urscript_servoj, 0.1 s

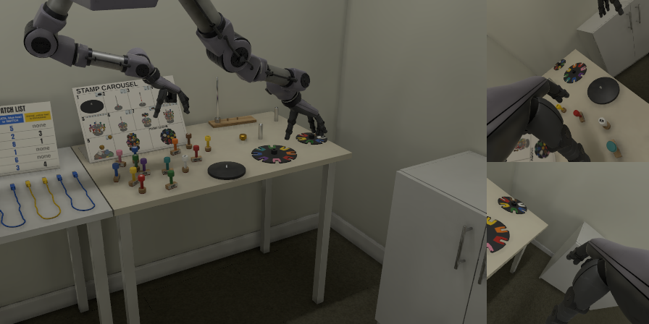R joints 33 -16 36 152 35 -157, 603 16 1002, 0 0 -100, 100 0 0, 96, tips 15 -12 123, 26 105 124, 5 106 125, -16 106 122, -40 102 103. L joints -37 20 113 9 -38 13, 272 356 1030, 0 0 -100, -100 0 0, 96, tips 15 12 123, 26 -105 124, 5 -106 125, -11 -40 67, -27 -38 60. Torso joints 781. Base. Camera -365 -1276 1608, 45 79 -41, 87 -49 1
servoj([0.5816, -0.2757, 0.6210, 2.6494, 0.6118, -2.7459]) # right
rq_move(0) # right
set_thumb([0.015, -0.012, 0.123]) # right
set_index([0.026, 0.105, 0.124]) # right
set_middle([0.005, 0.106, 0.125]) # right
set_ring([-0.016, 0.106, 0.122]) # right
set_little([-0.040, 0.102, 0.103]) # right
servoj([-0.6485, 0.3561, 1.9671, 0.1543, -0.6614, 0.2213]) # left
rq_move(0) # left
set_thumb([0.015, 0.012, 0.123]) # left
set_index([0.026, -0.105, 0.124]) # left
set_middle([0.005, -0.106, 0.125]) # left
set_ring([-0.011, -0.040, 0.067]) # left
set_little([-0.027, -0.038, 0.060]) # left
set_torso([0.781])
set_base([0.000, 0.000, 0.0000])

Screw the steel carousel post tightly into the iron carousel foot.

servoj([0.5834, -0.2758, 0.6189, 2.6489, 0.6121, -2.7453]) # right
servoj([-0.6475, 0.3565, 1.9672, 0.1558, -0.6628, 0.2208]) # left
set_ring([-0.011, -0.040, 0.066]) # left
set_little([-0.027, -0.037, 0.060]) # left
set_base([0.026, 0.015, 0.0000])
